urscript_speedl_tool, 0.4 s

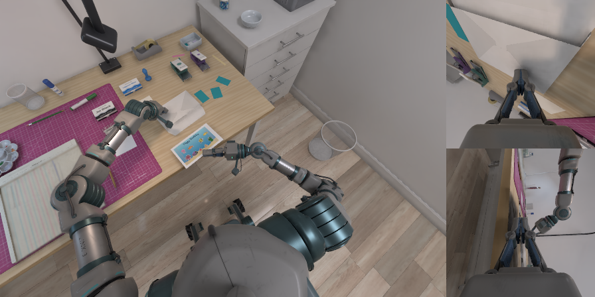R -72 708 282, -100 7 -3, -7 -99 9, 1. L -280 714 503, 12 81 58, -64 51 -58, 0. Base. Camera 738, 0 92 39, 100 0 0

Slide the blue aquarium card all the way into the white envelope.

speedl(in_tool([-0.162, 0.069, 0.003, 0.27, 0.03, 0.32]), a=5) # right
rq_move(255) # right
speedl(in_tool([0.000, 0.000, 0.001, 0.00, 0.00, 0.00]), a=5) # left
rq_move(255) # left
set_base([0.000, 0.000, 0.000])
